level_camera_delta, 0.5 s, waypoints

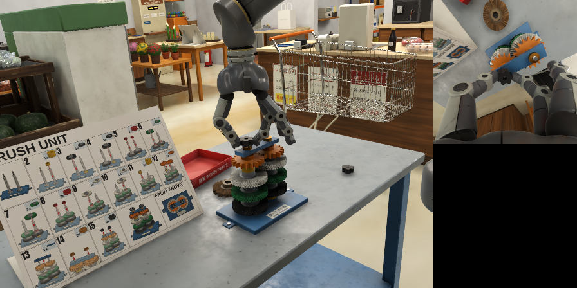R 43 304 833, 0 100 0, 99 0 11, 25, tips 0 -26 176, 30 94 176, 0 23 178, -30 95 176. Base. Camera 1306, -3 35 94, 100 9 0

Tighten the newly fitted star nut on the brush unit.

R500499500501575501486t500523491i500500500m500464483r500500500 B500500500
